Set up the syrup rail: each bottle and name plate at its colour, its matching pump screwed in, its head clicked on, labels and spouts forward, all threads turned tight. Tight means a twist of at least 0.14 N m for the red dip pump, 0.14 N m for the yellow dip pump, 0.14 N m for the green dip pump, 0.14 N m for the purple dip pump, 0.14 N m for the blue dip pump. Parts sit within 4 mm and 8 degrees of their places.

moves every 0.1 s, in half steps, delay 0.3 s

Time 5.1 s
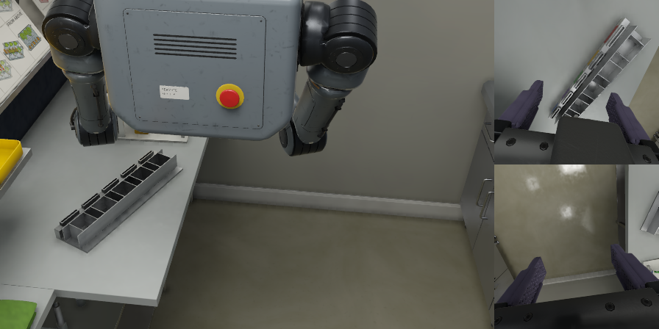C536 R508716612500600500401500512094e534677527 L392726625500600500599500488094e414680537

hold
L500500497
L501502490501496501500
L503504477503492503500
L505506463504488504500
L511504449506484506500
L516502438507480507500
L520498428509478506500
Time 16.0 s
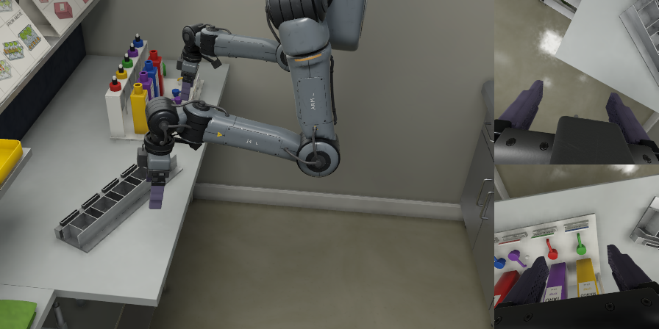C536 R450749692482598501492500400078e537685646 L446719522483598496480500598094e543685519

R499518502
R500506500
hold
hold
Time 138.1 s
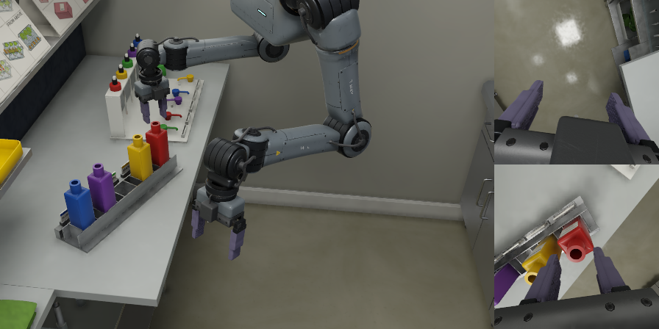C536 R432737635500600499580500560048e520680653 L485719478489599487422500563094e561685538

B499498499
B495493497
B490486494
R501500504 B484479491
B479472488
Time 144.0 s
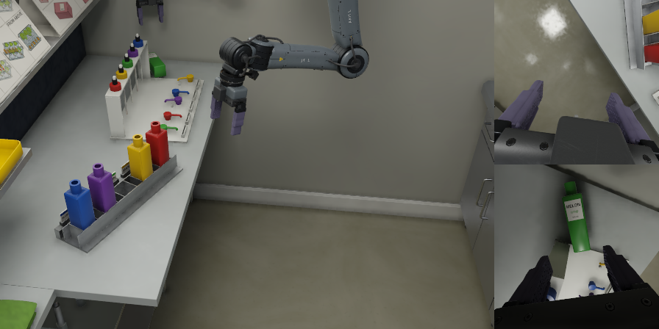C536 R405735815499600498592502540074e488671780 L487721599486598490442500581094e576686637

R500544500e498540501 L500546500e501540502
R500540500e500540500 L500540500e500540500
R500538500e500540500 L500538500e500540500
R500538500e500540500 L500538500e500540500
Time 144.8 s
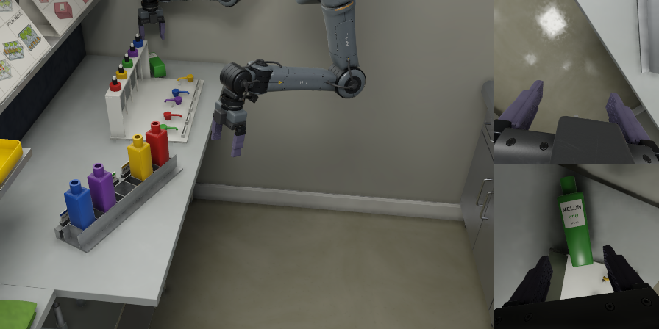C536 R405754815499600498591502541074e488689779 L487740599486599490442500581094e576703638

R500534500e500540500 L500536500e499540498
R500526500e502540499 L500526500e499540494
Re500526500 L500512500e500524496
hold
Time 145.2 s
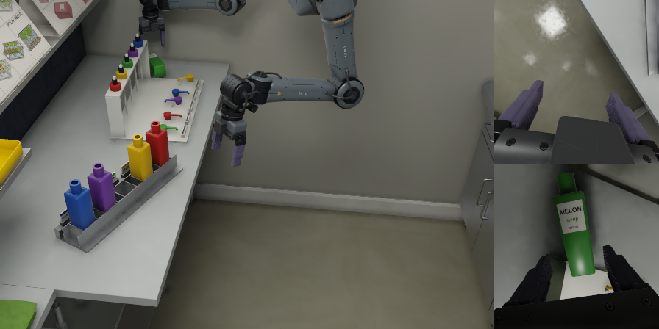C536 R405763815499600498591502541074e488697779 L487749599486599490442500581094e577712637

hold
hold
R500502500
R500504500
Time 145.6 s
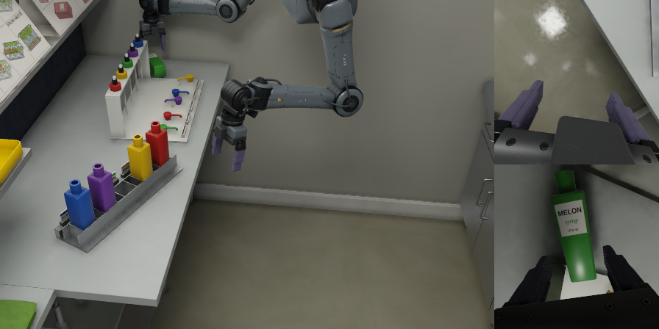C536 R405766815499600498591502541074e488703779 L487752599486598490442500582094e576717636

R500518500
R501538502502500496500
R500556500
R498564501
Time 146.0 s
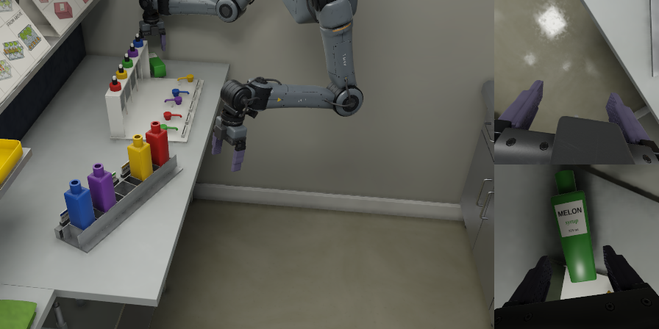C536 R405767815499600498591502541074e488703779 L487752599486598490442500581094e576717637

R500556500
R500542500
R500528500
R500520500
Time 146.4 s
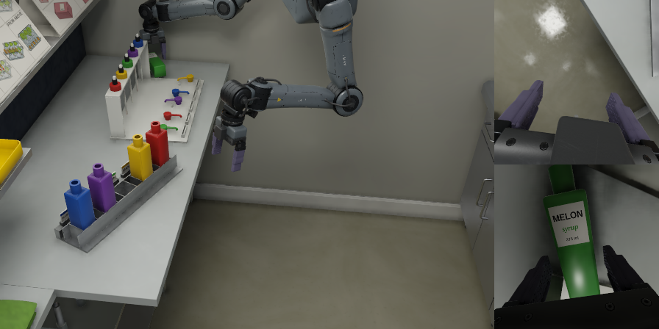C536 R405778815501600499591500541074e485700781 L487752599486599490442500581094e576717637

R500510500
hold
R500500500500500500460
R500502500500500500460
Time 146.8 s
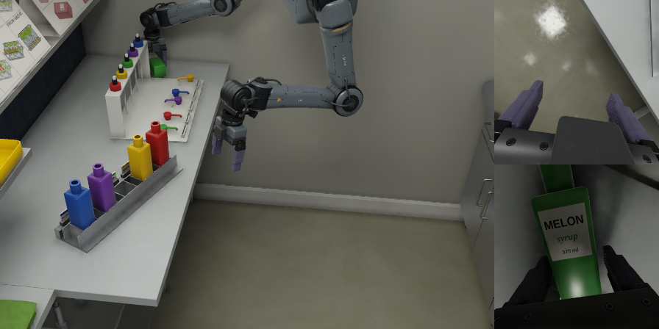C536 R405785815501600499591500540074e482698783 L487752599486599490442500581094e576717637

R500500500500500500460
hold
R500500500
hold
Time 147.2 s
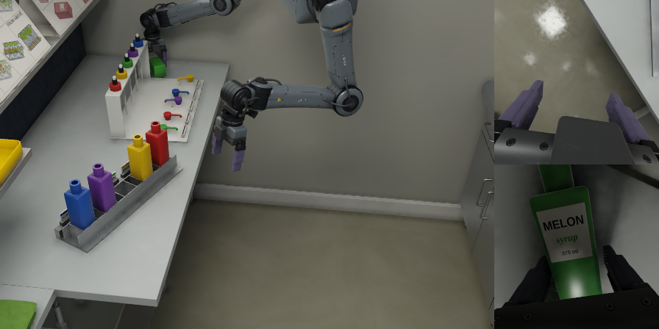C536 R405786815501600499591500540074e482697783 L487752599486599490442500581094e576717637

R500500500500500500460
R500500500500500500460
R500500500500500500490
R500500500500500500490
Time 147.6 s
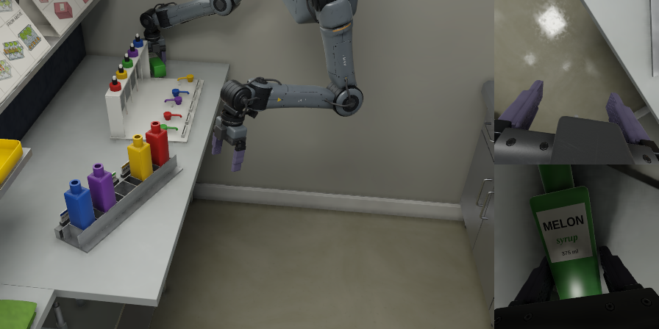C536 R405786815501600499591500540058e482697783 L487752599486599490442500581094e576717637

R500500500500500500490
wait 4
R500472500
R502444499
R506434501
R511438503501500502500
R517452504510498508500
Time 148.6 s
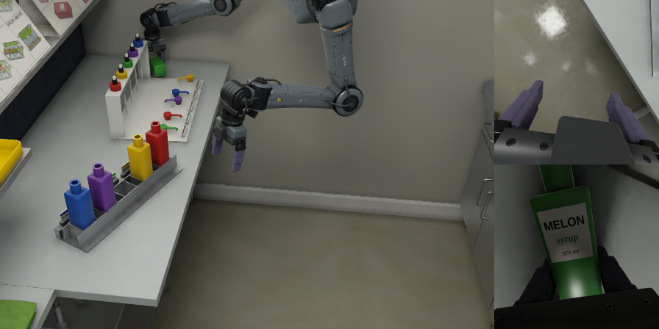C536 R405784815501600498591500541057e483699782 L487752599486599490442500581094e576717637

R521464504519494516500
R529476501523490521500
R535480504524490523500
R538486505525490522500e598534499
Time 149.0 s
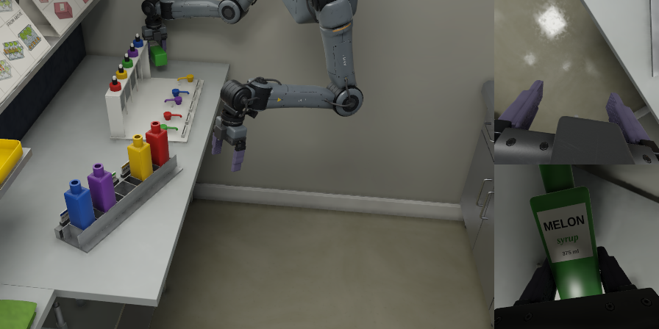C536 R407771815498600502591502541057e492705779 L487752599486599490442500581094e576717637

R537490503526490524500
R535492500526490524500
R538490500525490522500
R537490503526490524500
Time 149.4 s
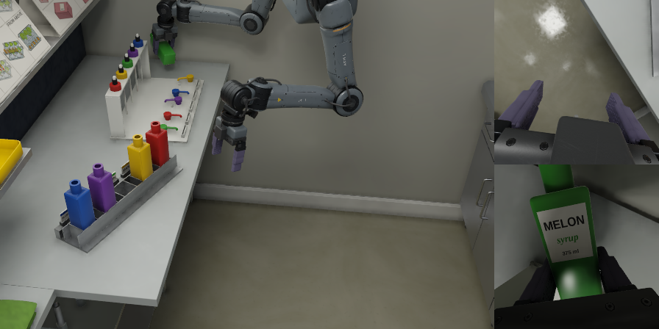C536 R415767816480596519587508549057e512715778 L487752599486599490442500581094e576717637

R536492501526488524500e590484550
R538492498525488522500
R537492496524490523500
R537492496525490525500
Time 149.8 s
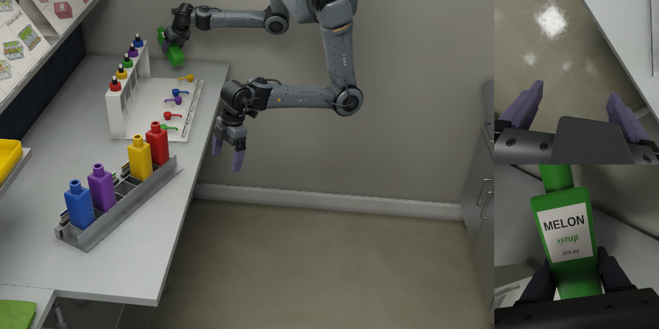C536 R423766816462585536581513557057e534716786 L487752599486599490442500581094e576717637

R539492495526490524500
R538492493525490522500
R538492493525490522500
R538494493525490522500
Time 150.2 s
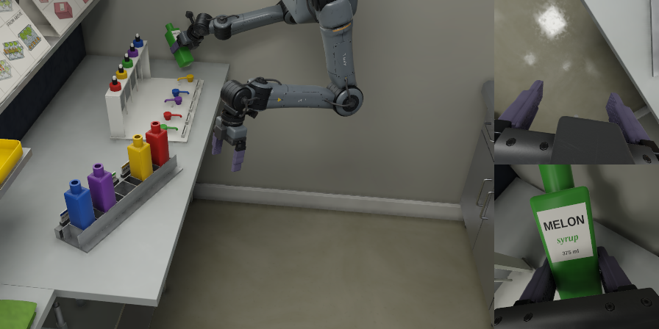C536 R432764815444569546573515567057e549710797 L487752599486599490442500581094e576717637

R538494493525490522500
R537492491524490523500
R537492491524492523500
R536492490525492522500
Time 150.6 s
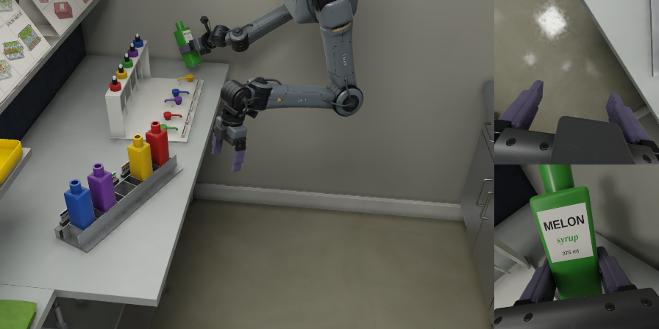C536 R441763813430549552565513575057e558706800 L487752599486599490442500581094e576717637

R537494487525490522500
R535496488524490523500
R534498491523490521500
R529506489521492520500
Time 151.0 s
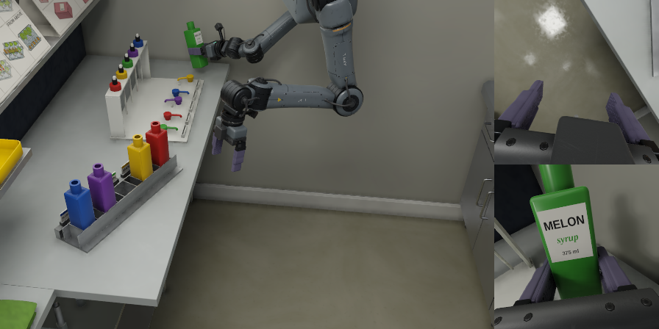C536 R449762811420526554558508581057e563706798 L487752599486599490442500581094e576717637

R521514492520494518500
R510518494512496512500
R503516498505498504500
R501508502
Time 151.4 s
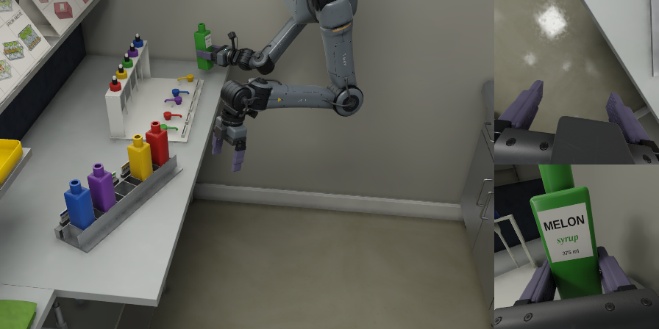C536 R457762808414503550550502586057e564707793 L487752599486599490442500581094e576717637

hold
hold
R497510502501498502500
R498520504500498504500
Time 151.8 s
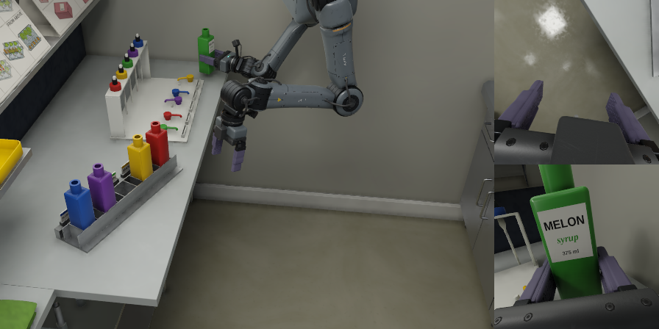C536 R459766807413496548549500587057e562710788 L487752599486599490442500581094e576717637

R498520501
R500516500
R500512500 L500500500
R499510503500500500520
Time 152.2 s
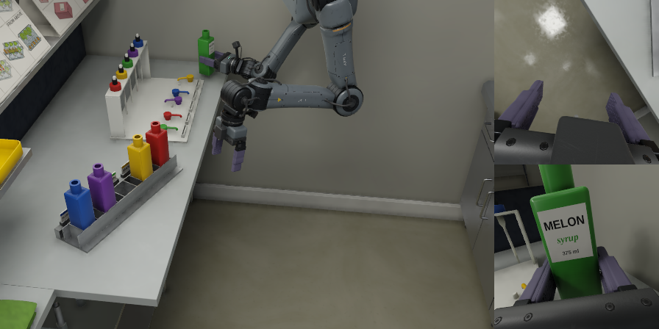C536 R458768808412494548548500588057e560711787 L487752599486599490442500581094e576717637

R498506501
hold
hold
R502504499500500500500
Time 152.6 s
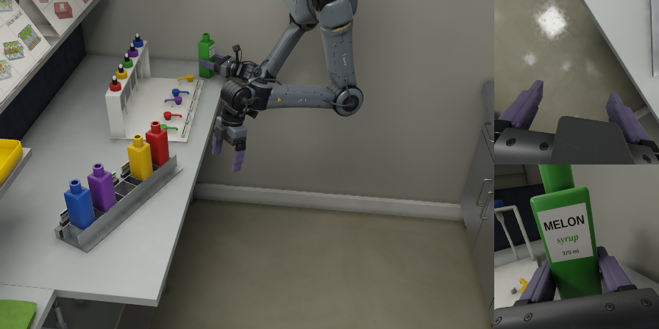C536 R458771808412494548548501588057e558713784 L487752599486599490442500581094e576717637

hold
hold
hold
R500500500
hold
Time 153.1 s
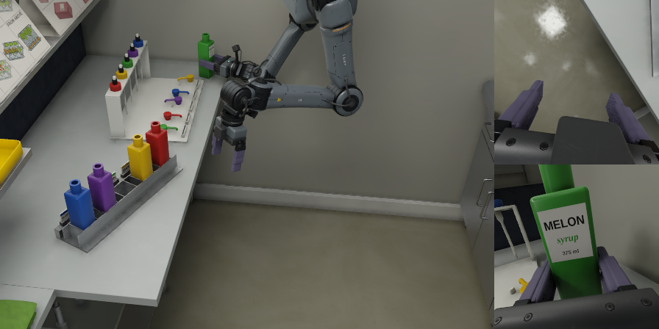C536 R458771808412494548548500588057e558713784 L487752599486599490442500581094e576717637

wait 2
R500498500 L500498500
R500490500e503490498 L500490500e499490498
R500478500e502478496 L500478500e500478500
R500468500e499466498 L500468500e500466500
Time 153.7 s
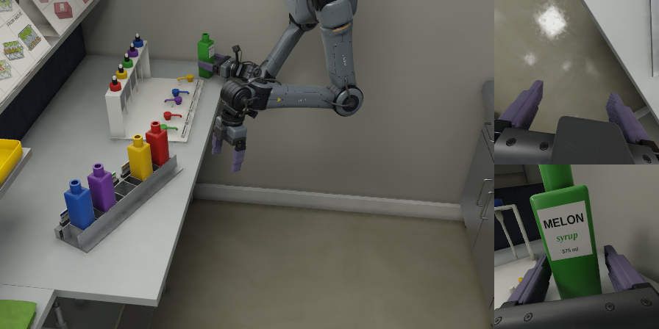C536 R458771808412494548548500588077e558713784 L487752599486599490442500581094e576717637

R500460500e501460502 L500460500e500460500
R500452500e506456506 L500452500e498458497
R500450500e507456507 L500448500e500460496
R500454500e503458505 L500454500e499460498
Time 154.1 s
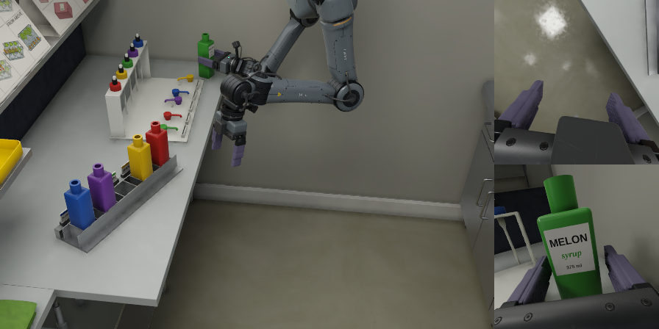C536 R458766808412494548548500588077e559708784 L487746599486599490442500581094e576713636

R500460500e500460500 L500460500e500460500
R500460500e500460500 L500460500e500460500
R500462500e499460498 L500462500e500460500
R500460500e500460500 L500462500e500460500
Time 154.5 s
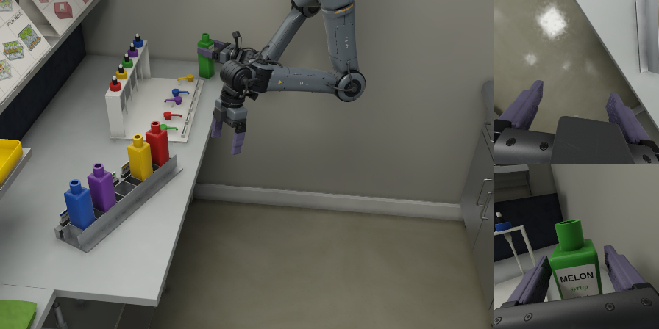C536 R458755808412494548548500588077e560699785 L487736599486599490442500581094e576704636

R500462500e499460498 L500464500e500460500
R500462500e499460498 L500460500e500460500
R500460500e500460500 L500458500e500460500
R500458500e501460502 L500458500e500460500
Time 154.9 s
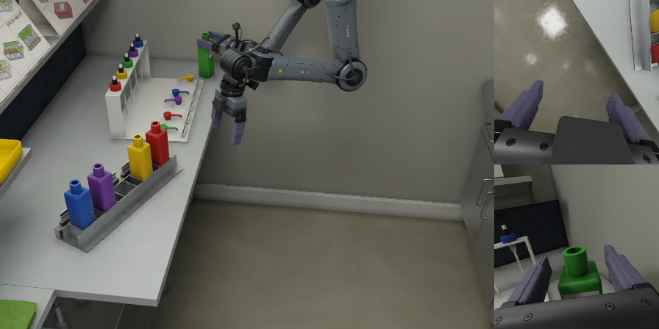C536 R458746808412494548548500588077e560690785 L487727599486599490442500581094e576695636

R501460502e500460500 L500462500e500460500
R500462500e499460498 L500464500e501460502
R500462500e499460498 L500462500e501460502
R500460500e500460500 L500460500e500460500
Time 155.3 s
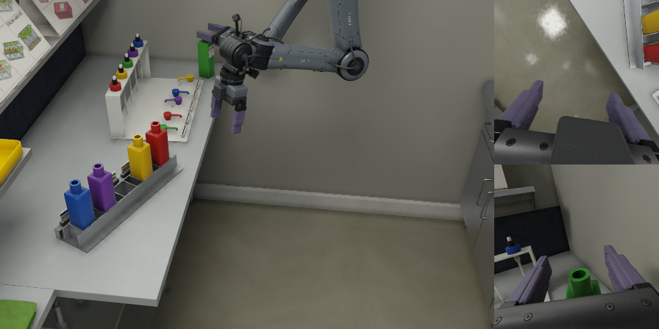C536 R458737808412494548548500588077e560681785 L487718599486598490442500581094e576686636

R500460500e500460500 L500460500e500460500
R500462500e499460498 L500462500e500460500
R500468500e494464494 L500468500e500460504
R500480500e492472491 L500478500e501468506
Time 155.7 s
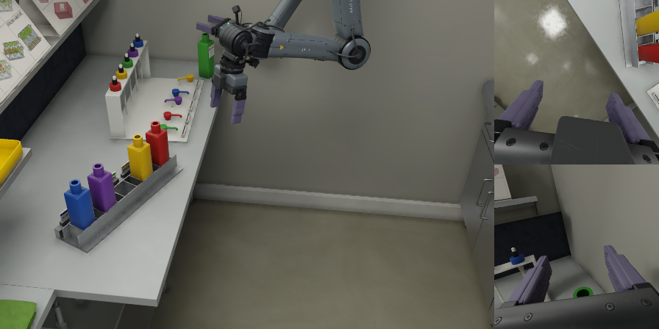C536 R458729808412494548548500588077e560672785 L487709599486599490442500581094e576677636

R500490500e496486493 Le500484504
L500498500
hold
hold
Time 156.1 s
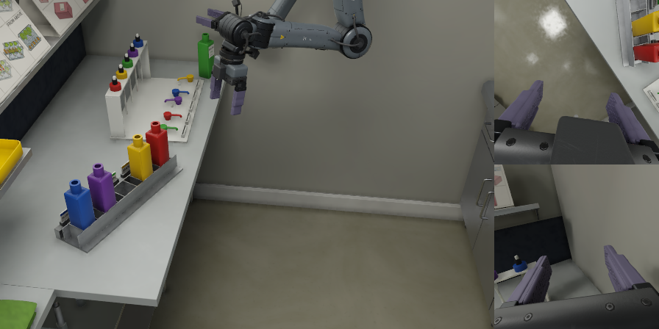C536 R458723808412494548548500588077e559664784 L487703599486598490442500581094e576669637

hold
R498504501481502495476
R498510501460504489500
R499514503447506486500
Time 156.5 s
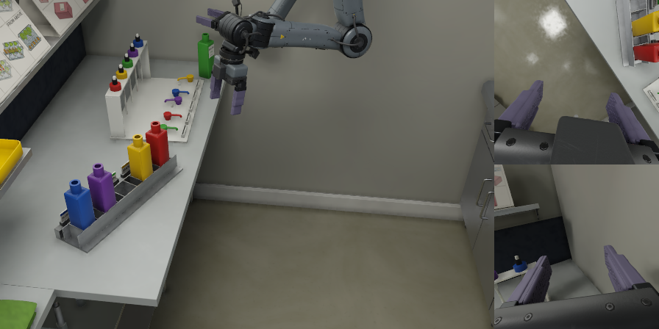C536 R458723808412494548548500588077e559664783 L487703599486599490442500581094e576669637

R498516501441510485500
R497516499441514485500
R500516500441520485500
R502516499443524483500
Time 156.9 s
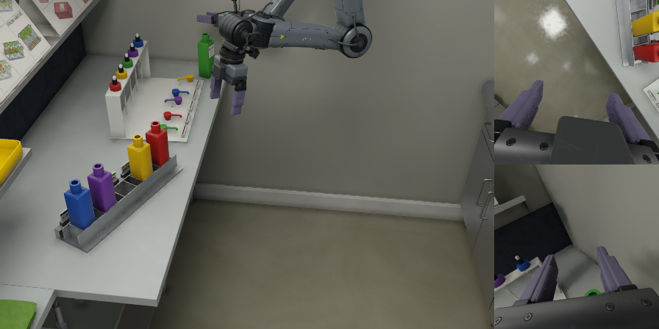C536 R458725808415517550552523582053e564660789 L487703599486599490442500581094e576669637

R502514499445526482500
R503514501446532481500
R503514501449536482500
R503514498451538481500
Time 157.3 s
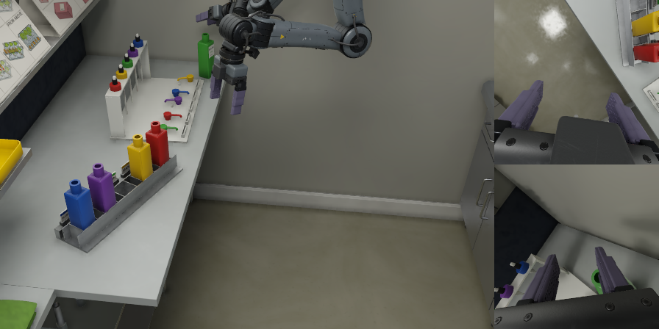C536 R458729808427548548568547556053e570656793 L487703599486599490442500581094e576669637

R504514500454542479500
R504512500460544477500
R505512497463546478500
R508510498466550476500
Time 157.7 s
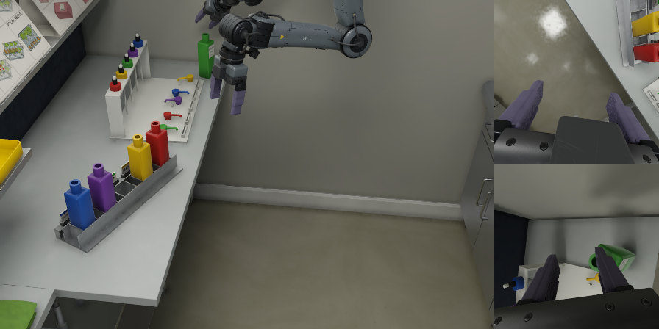C536 R459732808448575542585550515053e570657791 L487703599486599490442500581094e576669637

R508510498470552474500
R505508497474552474500
R507508496479554473500
R508508498484552470500
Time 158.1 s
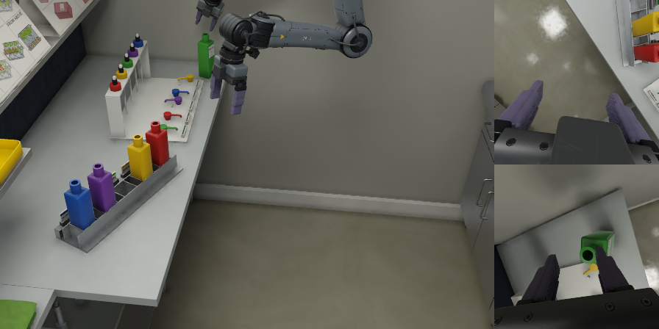C536 R460735808477592533589533470053e562664780 L487703599486598490442500581094e576669637

R506508499487550471500
R503506498494538478500
R503504498498524485500
R504502500498512492500
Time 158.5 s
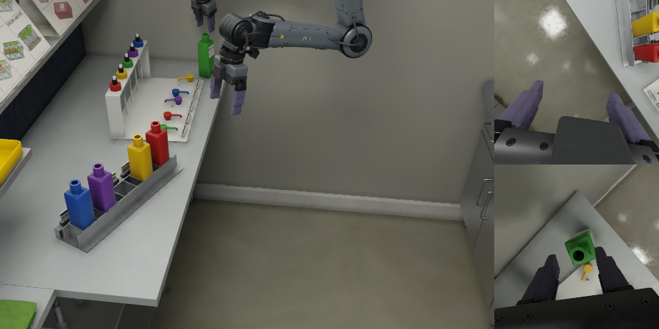C536 R462736807508597521574508433053e546669777 L487703599486598490442500581094e576669637

hold
hold
hold
R498522504502498499500
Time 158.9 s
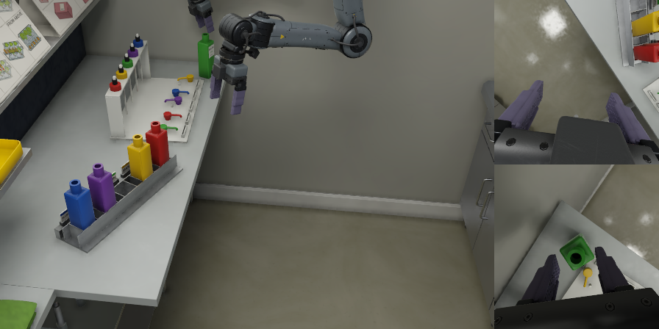C536 R462737806520597516562500422053e537669779 L487703599486599490442500581094e576669637

R496542505502496499500
R497546502
R497540502
R498528501
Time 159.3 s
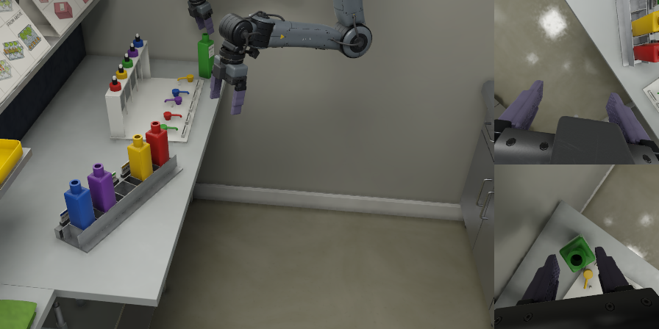C536 R462740807520596517563500422053e536669778 L487703599486599490442500581094e576669637

R499518498
hold
R500502500
R501500502500500500460
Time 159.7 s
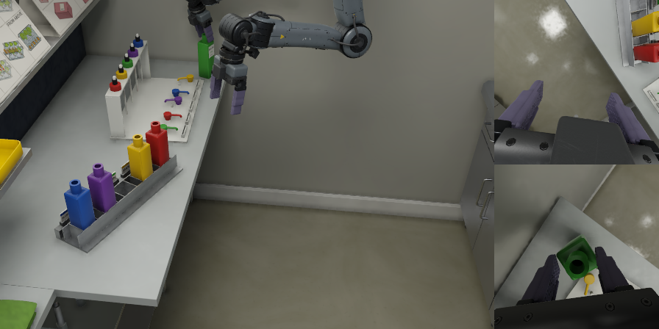C536 R462748807520596517564500423053e533669776 L487703599486599490442500581094e576669637

R500500500500500500460
R500500500500500500460
hold
R500500500500500500460
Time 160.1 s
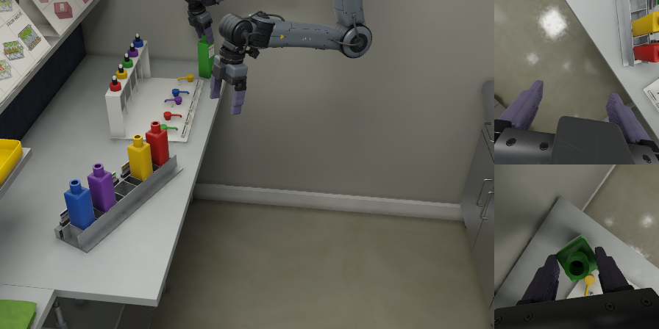C536 R462749807520596517564500423053e533669775 L487703599486599490442500581094e576669637

R500500500500500500468
hold
hold
hold
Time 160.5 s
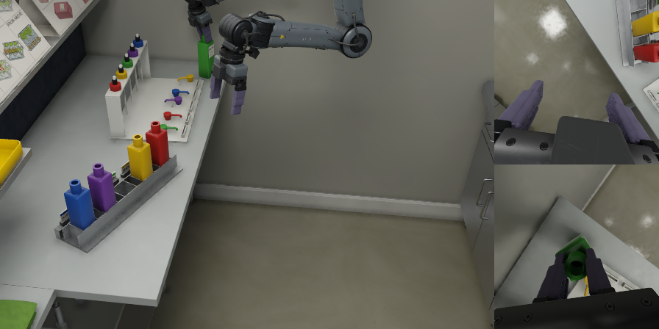C536 R462749807520596517564500423028e533669775 L487703599486599490442500581094e576669637

hold
R500480500
R500460500
R498446501
R497444499
R498458501
R498474501
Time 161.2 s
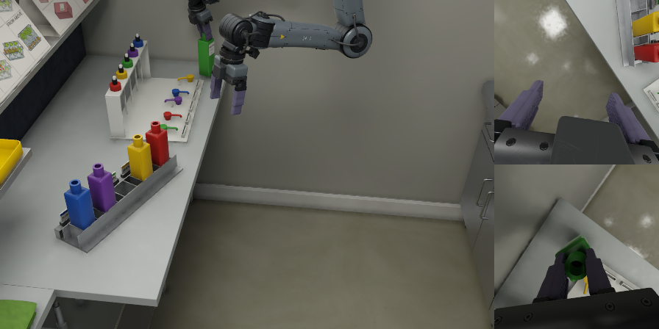C536 R462745807520596517564500423028e534669777 L487703599486599490442500581094e576669637

R500488500
hold
R498496501
hold
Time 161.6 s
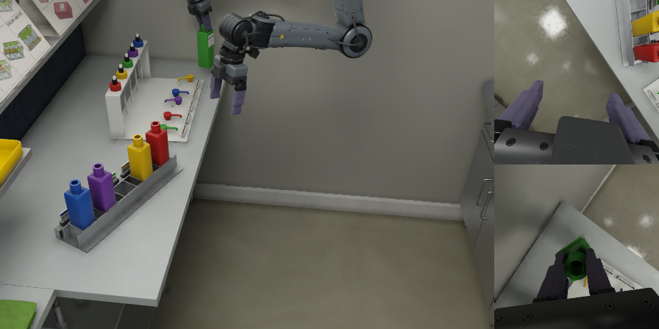C536 R462736807520596517564500423028e537669779 L487703599486599490442500581094e576669637

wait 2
B501502503
B504507512
B508514526
B512521539
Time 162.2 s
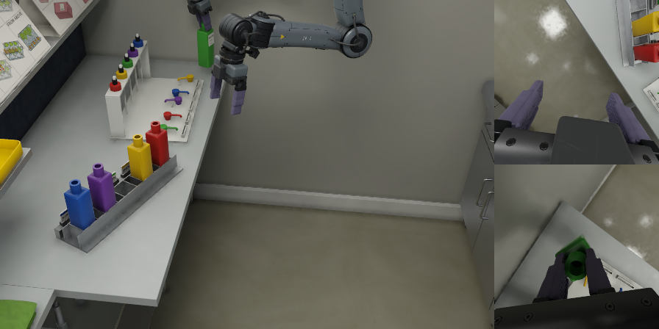C536 R462736807520596517564500423028e537669780 L487703599486599490442500581094e576669637

B515527551
B517532560
B519536567
B520539571
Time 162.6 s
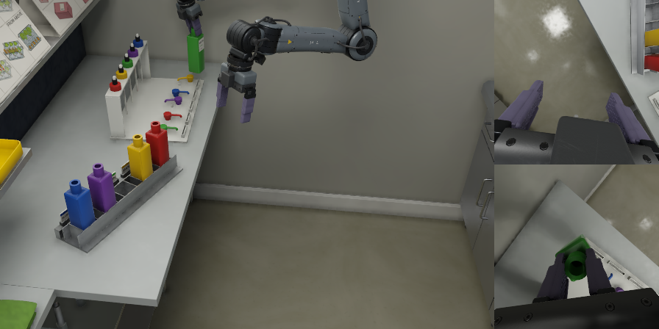C536 R450736790519596519571500429028e529669772 L494703586487598489435500576094e579669632

B520540573
B520540573
B519538570
B517534564
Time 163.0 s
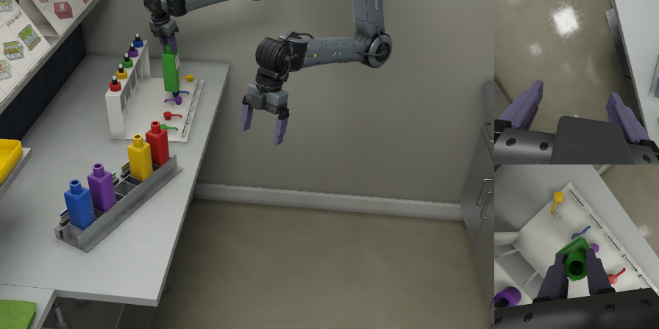C536 R429736748514596522584500445028e511669748 L515703558489598486420500561094e588669621

B515529555
B513524545
B510518534
B506511521
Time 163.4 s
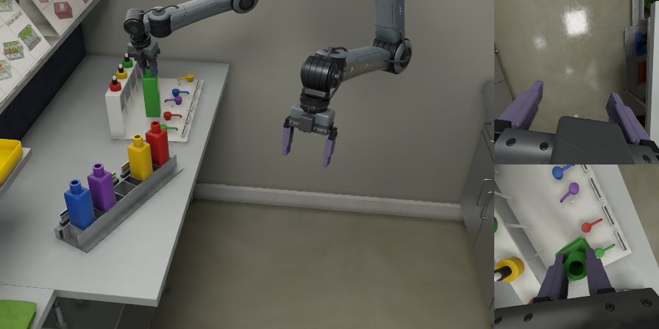C536 R418736703510596525593500464028e497669720 L541703535492598484410500543094e600669612

hold
hold
hold
hold
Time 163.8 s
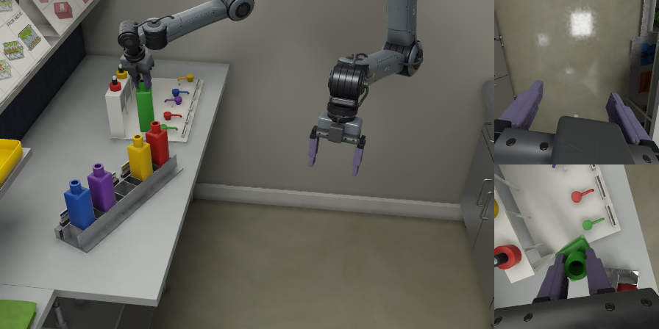C536 R416736683507596525596500472028e493669704 L554703526494598484406500535094e606669608

hold
hold
R498496496500498500500
R489492473496482498500
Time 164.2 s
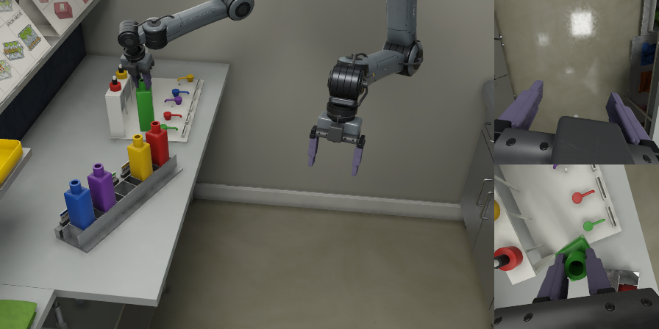C536 R416736684507596525596500472028e493669704 L554703527494599484406500535094e606669608

R478488449492464496500
R467484426488450495500
R464482414486440495500
R462482408488436495500
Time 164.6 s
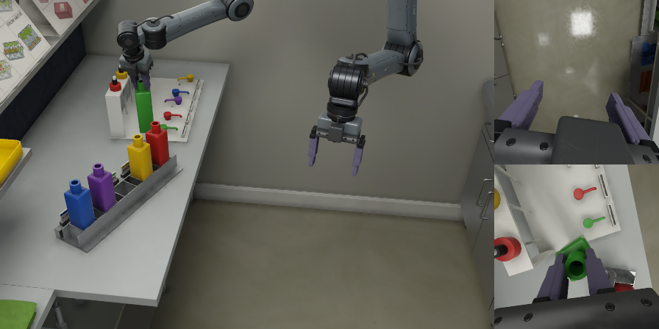C536 R414735681506597524598498481028e493669703 L554703527494599484406500535094e607669608

R462480408488436497500
R462480408488436497500
R462482408490434500500
R462482408492434502500
